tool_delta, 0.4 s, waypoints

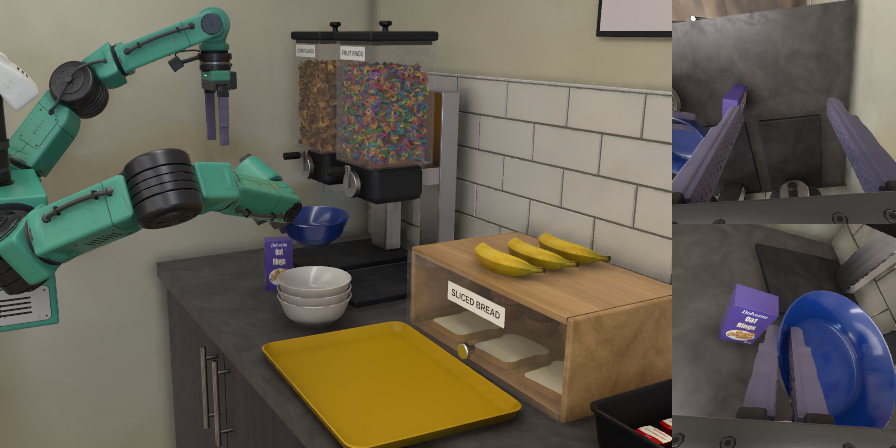R -97 370 1434, 17 55 82, 91 -40 9, 9. L -248 215 1578, 0 100 0, -43 0 90, 80. Camera 522, 0 25 97, 100 0 0

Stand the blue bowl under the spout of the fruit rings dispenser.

R447573622479486517491 L500502500500500500500
